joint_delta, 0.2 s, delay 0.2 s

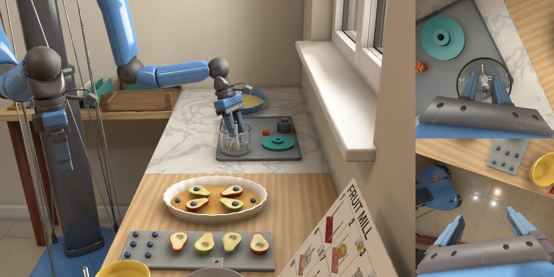R joints -12 34 80 1 -113 108, 610 -99 233, 2 1 -100, 100 -9 2, 94. L joints 48 0 99 9 -82 152, 386 505 79, 31 11 -94, 34 -94 0, 32. Torso joints 775. Base. Camera 1608 -216 671, -82 41 -40, 46 88 -5

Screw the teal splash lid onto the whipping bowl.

R500500501500500500500 L514506575504391447500 B500500500
